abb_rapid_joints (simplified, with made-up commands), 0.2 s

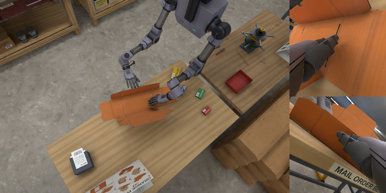R joints 22 0 73 66 -72 -77, 572 -66 789, 20 49 -85, 31 79 53, 26, tips 56 104 74, 30 143 97, 5 147 108, -20 146 97, -45 124 83. L joints 16 -1 97 18 -89 -62, 531 228 805, 12 24 -96, -48 86 16, 30, tips 56 -104 74, 30 -143 97, 5 -154 101, -20 -145 97, -44 -122 85. Torso joints 440. Base. Camera 1092 516 2190, -33 -28 -90, -72 69 5
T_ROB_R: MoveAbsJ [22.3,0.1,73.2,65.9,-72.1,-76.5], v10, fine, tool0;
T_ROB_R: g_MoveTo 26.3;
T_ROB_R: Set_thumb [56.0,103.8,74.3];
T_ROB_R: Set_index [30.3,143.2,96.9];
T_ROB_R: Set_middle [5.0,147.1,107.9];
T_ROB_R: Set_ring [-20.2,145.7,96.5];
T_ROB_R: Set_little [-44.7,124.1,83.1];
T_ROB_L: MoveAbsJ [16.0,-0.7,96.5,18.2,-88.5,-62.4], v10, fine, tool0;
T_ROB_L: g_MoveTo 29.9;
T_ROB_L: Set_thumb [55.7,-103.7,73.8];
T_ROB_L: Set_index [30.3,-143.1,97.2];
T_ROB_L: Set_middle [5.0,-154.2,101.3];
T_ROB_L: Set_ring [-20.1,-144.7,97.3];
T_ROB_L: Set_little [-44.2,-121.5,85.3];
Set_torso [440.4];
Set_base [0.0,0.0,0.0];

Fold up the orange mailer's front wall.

T_ROB_R: MoveAbsJ [25.4,-2.9,67.5,63.8,-70.5,-78.7], v200, fine, tool0;
T_ROB_R: g_MoveTo 30.4;
T_ROB_R: Set_thumb [55.1,103.6,74.3];
T_ROB_R: Set_index [29.9,142.6,97.6];
T_ROB_R: Set_middle [5.0,156.1,98.9];
T_ROB_R: Set_ring [-20.2,144.7,97.5];
T_ROB_R: Set_little [-44.6,124.4,82.8];
T_ROB_L: MoveAbsJ [16.4,-2.3,94.5,14.0,-89.5,-63.8], v100, fine, tool0;
T_ROB_L: g_MoveTo 14.8;
T_ROB_L: Set_index [29.3,-137.4,103.4];
T_ROB_L: Set_middle [5.0,-149.3,107.2];
T_ROB_L: Set_ring [-19.8,-144.8,97.2];
T_ROB_L: Set_little [-44.1,-122.3,83.9];
Set_base [-0.1,0.1,0.0];
